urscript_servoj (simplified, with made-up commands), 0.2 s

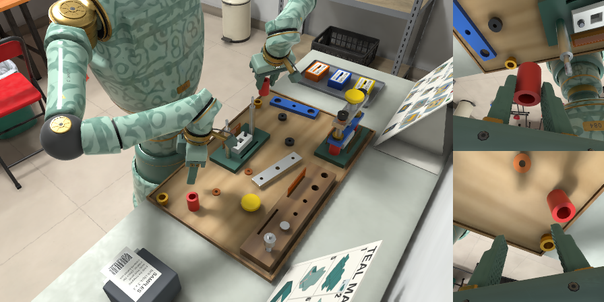R joints 74 48 -84 114 119 -121 65, 381 -234 99, -16 -15 -97, 69 -73 0, 54. L joints 91 20 -88 94 152 -136 98, 399 90 197, -32 20 -93, -51 -86 -1, 30. Torso joints 356. Base. Camera 870 -676 822, -45 54 -71, 79 61 -4
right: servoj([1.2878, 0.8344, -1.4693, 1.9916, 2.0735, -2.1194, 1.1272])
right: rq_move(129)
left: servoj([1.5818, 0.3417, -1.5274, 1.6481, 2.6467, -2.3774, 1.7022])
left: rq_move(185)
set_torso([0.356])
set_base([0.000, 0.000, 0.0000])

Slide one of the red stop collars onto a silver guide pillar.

right: servoj([1.3155, 0.7663, -1.5146, 1.7753, 2.1452, -2.2171, 1.0366])
left: servoj([1.7050, 0.2469, -1.5785, 1.6046, 2.7374, -2.3579, 1.6496])
left: rq_move(208)
set_torso([0.355])
set_base([0.000, 0.000, 0.0002])
